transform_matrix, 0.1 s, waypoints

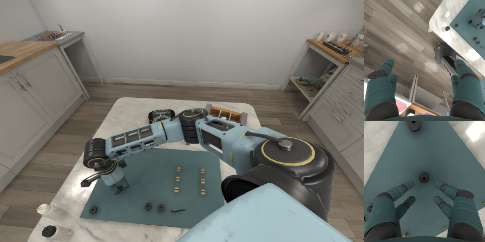R 451 -30 60, 0 0 -100, 99 -11 0, 37, tips 18 -27 131, 19 27 131, -19 27 131, -19 -27 131. L 359 372 475, 0 0 -100, -19 -98 0, 112, tips 19 66 131, 19 -66 131, -19 -66 131, -19 66 131. Base. Head -43 46. Camera 113 -53 652, 51 -48 -71, -68 -73 0
right matrix: 0.112 0.994 0.002 0.451 0.994 -0.112 -0.002 -0.030 -0.001 0.003 -1.000 0.060; gripper: 0.037; thumb: 0.018 -0.027 0.131; index: 0.019 0.027 0.131; middle: -0.019 0.027 0.131; ring: -0.019 -0.027 0.131
left matrix: 0.982 -0.190 0.001 0.359 -0.190 -0.982 0.000 0.372 0.001 0.000 -1.000 0.475; gripper: 0.112; thumb: 0.019 0.066 0.131; index: 0.019 -0.066 0.131; middle: -0.019 -0.066 0.131; ring: -0.019 0.066 0.131
base: 0.000 0.000 0.000
head: -0.750 0.795

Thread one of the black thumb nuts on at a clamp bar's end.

right matrix: 0.113 0.994 0.002 0.452 0.994 -0.113 -0.002 -0.031 -0.002 0.002 -1.000 0.059; thumb: 0.018 -0.026 0.130
left matrix: 0.985 -0.174 0.002 0.359 -0.174 -0.985 0.003 0.372 0.002 -0.003 -1.000 0.475
head: -0.745 0.794
